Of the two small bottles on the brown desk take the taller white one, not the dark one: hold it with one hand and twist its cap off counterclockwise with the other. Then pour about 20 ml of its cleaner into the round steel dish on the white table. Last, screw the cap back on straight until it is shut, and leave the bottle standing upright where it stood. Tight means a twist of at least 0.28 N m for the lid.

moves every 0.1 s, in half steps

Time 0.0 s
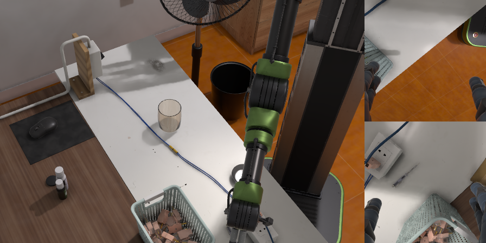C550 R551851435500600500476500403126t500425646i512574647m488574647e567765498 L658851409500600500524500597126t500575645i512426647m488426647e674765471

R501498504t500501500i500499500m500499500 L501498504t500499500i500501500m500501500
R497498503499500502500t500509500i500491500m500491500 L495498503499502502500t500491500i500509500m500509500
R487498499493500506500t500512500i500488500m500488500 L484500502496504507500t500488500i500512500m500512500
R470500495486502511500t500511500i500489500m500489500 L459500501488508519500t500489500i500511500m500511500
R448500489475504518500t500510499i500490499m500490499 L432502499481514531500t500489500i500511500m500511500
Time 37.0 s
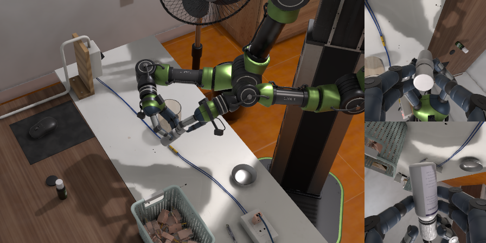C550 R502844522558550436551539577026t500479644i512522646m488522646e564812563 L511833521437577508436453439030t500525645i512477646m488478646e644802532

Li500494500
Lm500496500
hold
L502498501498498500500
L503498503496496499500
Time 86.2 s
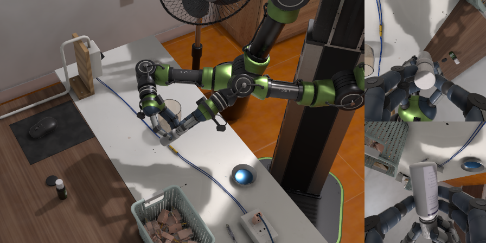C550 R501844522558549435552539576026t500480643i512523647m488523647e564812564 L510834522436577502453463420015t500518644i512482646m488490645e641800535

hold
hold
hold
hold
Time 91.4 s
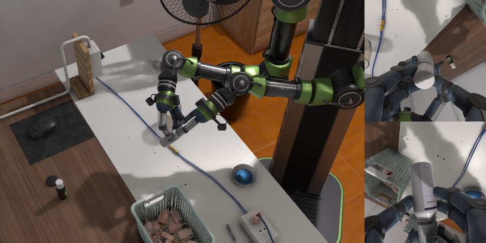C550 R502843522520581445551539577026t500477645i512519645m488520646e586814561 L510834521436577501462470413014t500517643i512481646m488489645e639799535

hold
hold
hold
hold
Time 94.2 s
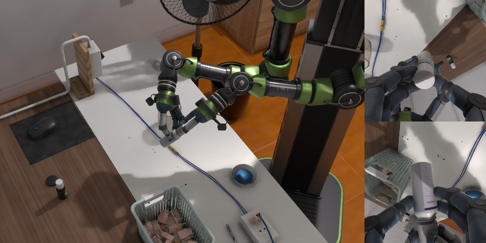C550 R502843522520581445551539577026t500477645i512519645m488520646e586814561 L510834521436577501462470413014t500517643i512481646m488489645e639799535

hold
hold
hold
hold
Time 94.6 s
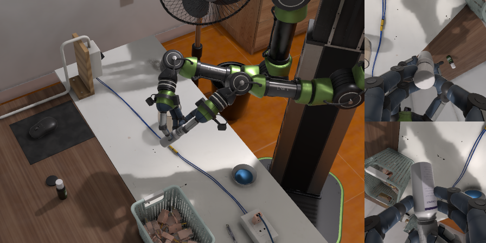C550 R502843522520581445551539577026t500477645i512519645m488520646e586814561 L510834521436577501462470413014t500517643i512481646m488489645e639799535

hold
hold
hold
hold
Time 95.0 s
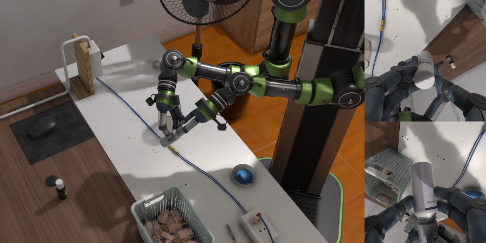C550 R502843522520581445551539577026t500477645i512519645m488520646e586814561 L510834521436577501462470413014t500517643i512481646m488489645e639799535

hold
hold
hold
hold
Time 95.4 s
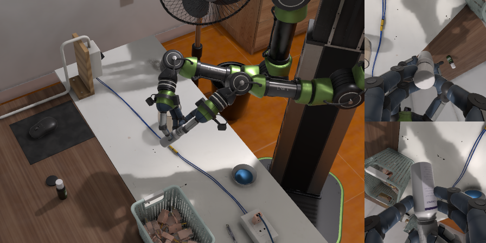C550 R502843522520581445551539577026t500477645i512520645m488520646e586814561 L510834521436577501462470413014t500517643i512481646m488489645e639799535

hold
hold
hold
hold
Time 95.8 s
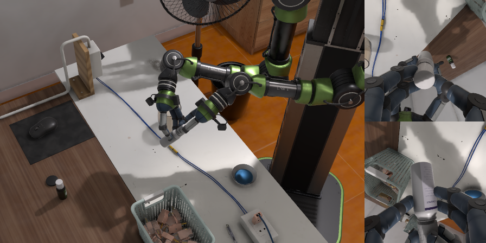C550 R502843522520581445551539577026t500477645i512520645m488520646e586814561 L510834521436577501462470413014t500517643i512481646m488489645e639799535

hold
hold
Rt500529486m500479493
hold
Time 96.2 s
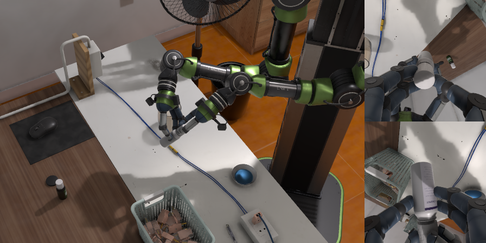C550 R502843522520581445551539577026t500477645i512520645m488520646e586814561 L510834521436577501462470413014t500517643i512481646m488489645e639799535

hold
hold
hold
hold
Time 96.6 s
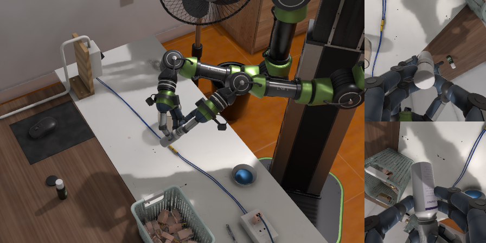C550 R502843522520581445551539577026t500478645i512520646m488521646e586814561 L510834521436577501462470413014t500517643i512481646m488489645e639799535

hold
hold
hold
hold
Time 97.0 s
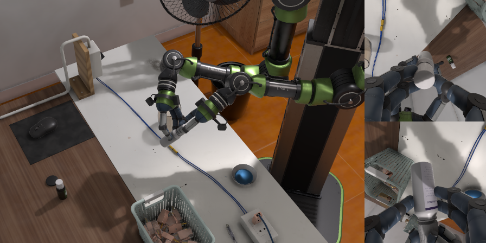C550 R502843522520581445551539577026t500478645i512520646m488521646e586814561 L510834521436577501462470413014t500517643i512481646m488489645e639799535

hold
hold
hold
hold
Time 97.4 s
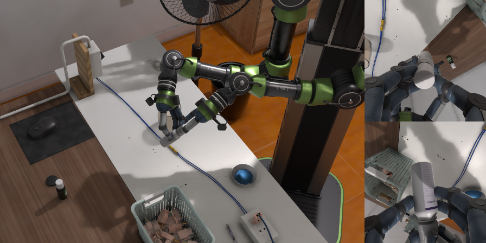C550 R502843522520581445551539577026t500478645i512520646m488521646e586814561 L510834521436577501462470413014t500517643i512481646m488489645e639799535

hold
hold
hold
hold
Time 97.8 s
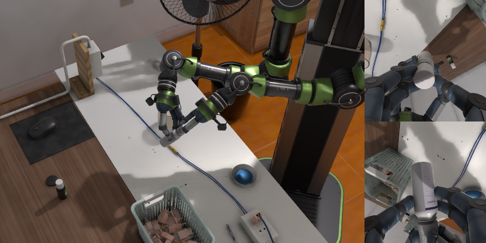C550 R502843522520581445551539577026t500478645i512520646m488521646e586814561 L510834521436577501462470413014t500517643i512481646m488489645e639799535

hold
hold
hold
Li500531484
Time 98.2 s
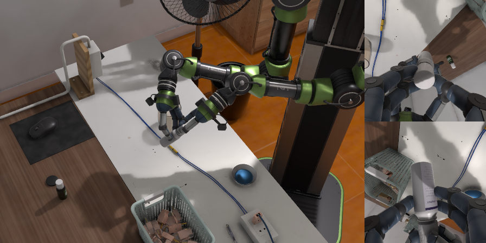C550 R502843522520581445551539577026t500478645i512520646m488521646e586814561 L510834521436577501462470413014t500517643i512481646m488489645e639799535

hold
hold
hold
hold
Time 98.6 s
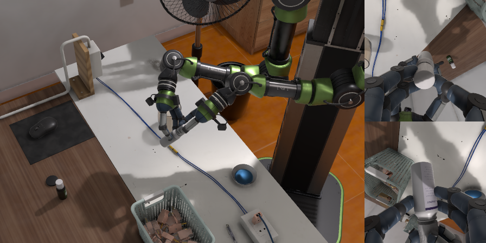C550 R502843522520581445551539577026t500478645i512520646m488521646e586814561 L510834521436577501462470413014t500517643i512481645m488489645e639799535

hold
hold
hold
hold
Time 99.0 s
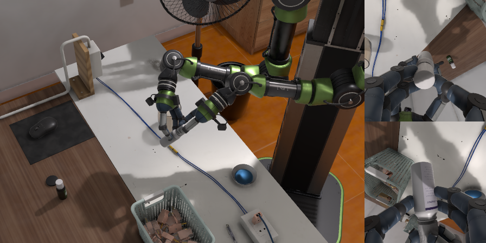C550 R502843522520581445551539577026t500478645i512520646m488521646e586814561 L510834521436577501462470413014t500517643i512481645m488489645e639799535

hold
hold
Rt500529485i500482494
hold
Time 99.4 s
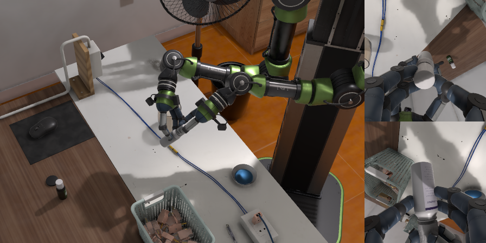C550 R502843522520581445551539577026t500478644i512520646m488521646e586814561 L510834521436577501462470413014t500517643i512481645m488489645e639799535

L502498501500500500500
hold
hold
hold
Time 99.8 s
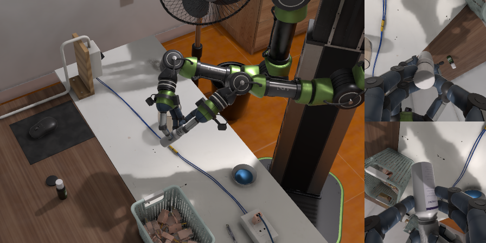C550 R502843522520581445551539577026t500479644i512521646m488522647e586814561 L510834521437577501462470413014t500517643i512481645m488489645e639799535

Lt500483493i500524489m500507497
Lt500494498i500509497m500502499
Lt500501500i500499500m500499500
Lt500502500i500498500m500498500
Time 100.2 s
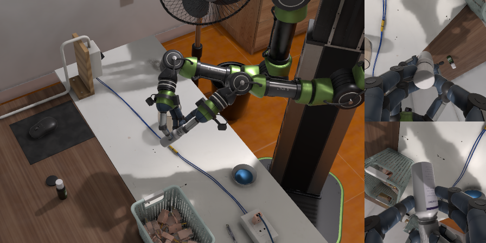C550 R502843522520581445551539577026t500479644i512521646m488522647e586814561 L510834521437577501462470413016t500518644i512480646m488488646e639799535

Lt500503500i500497500m500498500
Rt500527487i500480492m500477491 Lt500504500i500497500m500496500
Lt500514501i500488500m500481500
Li500486500m500480500
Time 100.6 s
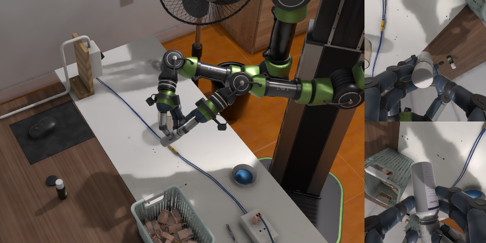C550 R503843522520581445551539577026t500480643i512522647m488523647e586814561 L510834521437577501462470413028t500523644i512474646m488482646e639799535

Lt500510501m500485500
Lt500505501i500497500m500494501
L504498501i500502501
L506494501
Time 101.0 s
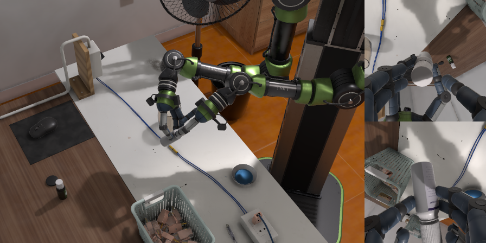C550 R503843522520581445551539576026t500480643i512522646m488523647e587814561 L510834521436577501462470413050t500533645i512465646m488467647e639799535

L511488502i500502500
L517480502
Rt500526488i500479492m500475490 L525472502
L531462501
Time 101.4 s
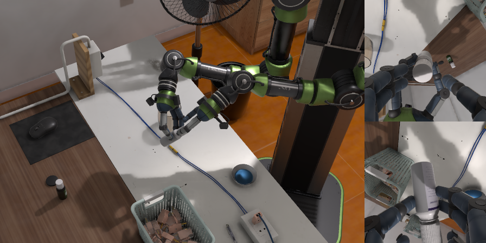C550 R503843522520581445551539576026t500480643i512522646m488523647e587814561 L512832521436577501462470413049t500534645i512467646m488467647e641800535

R500498502 L535458500
R489498498498504499500 L531466501
R473498492495506495500 L523474501
R441498485489514488500 L516480500
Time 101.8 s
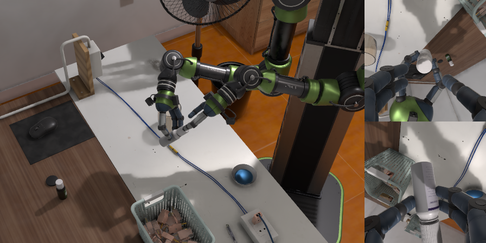C550 R501843522520580444553539575026t500480643i512522646m488523647e585814562 L517826521436577501462470413049t500534645i512467646m488467647e644802535

R409498478483522479500 L515478501
R377494475477532472500 L512472499
R354490472472540468500 L512466499
R342486475471548466500 L512460497
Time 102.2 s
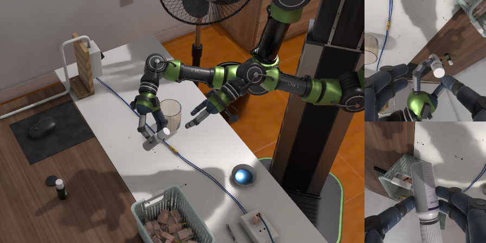C550 R484843517522571433568538563026t500480643i512522646m488523647e571813562 L518823521437577501462470413049t500534645i512467646m488467647e645802535

R337484478471554466500 L509454496
R336482483473558465500 L504450493
R336480485473560465500 L500446492
R335480489475562465500 L494440491
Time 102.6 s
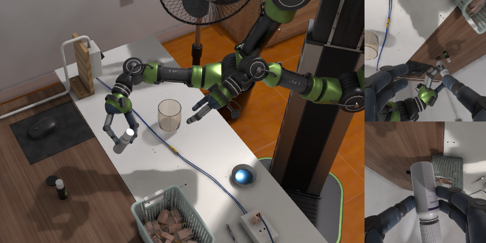C550 R458840513513556418589529534026t500480643i512522646m488523647e553809562 L519815520436577501462470413049t500534645i512467646m488467647e644802535

R336482491480566466500 L489434488
R334484493484568467500 L480424486
R336488493486570468500 L472412484
R342494493491568471500 L458398479
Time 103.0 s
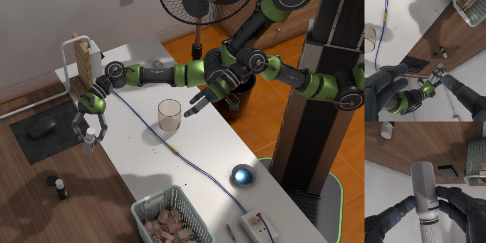C550 R434838511496547412599515503026t500480643i512522646m488523647e539803561 L517806518436577501462470413049t500534645i512467646m488467647e639799534

R357502492494564473500 L449386475
R388510493497552480500 L445386474
R421516494499538486500 L447394475
R456520496500524492500 L457414481
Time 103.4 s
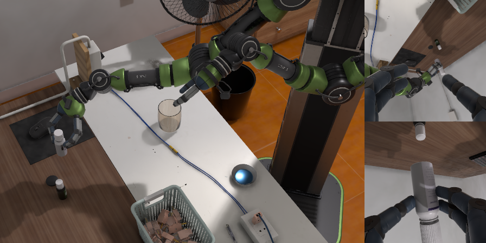C550 R410840509473546415595499469026t500480643i512522646m488523647e527795558 L507787513437577501462470413049t500534645i512467646m488467647e627789532

R479518497501514496500 L468434487
R492512500 L480454492
R498508500500504500500 L487470495
hold
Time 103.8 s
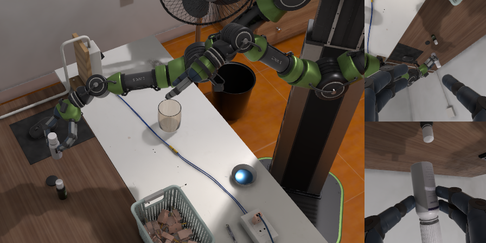C550 R407843509470547417593497464026t500480643i512522646m488523647e524793556 L502779511437577501462470413049t500534645i512467646m488467647e620783531

hold
hold
hold
Rt500525488i500478491
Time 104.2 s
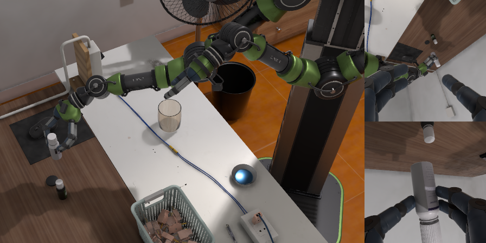C550 R407843509469547417593497463026t500480643i512522646m488523647e524793556 L502778511437577501462470413049t500534645i512467646m488467647e620782530

hold
hold
hold
R506494501
